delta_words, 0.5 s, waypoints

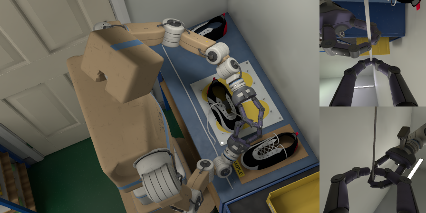R 191 1416 567, 56 -58 59, -82 -50 28, 7, tips 0 -13 130, 0 10 131. L 199 1380 542, 43 30 -85, 89 0 45, 0, tips 0 3 147, 0 -8 148. Base. Camera 1660, -11 90 41, 99 12 0

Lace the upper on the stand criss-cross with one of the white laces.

R right 0 close 7t500511497i500484495 L right 0t500488494i500518491 B500500500
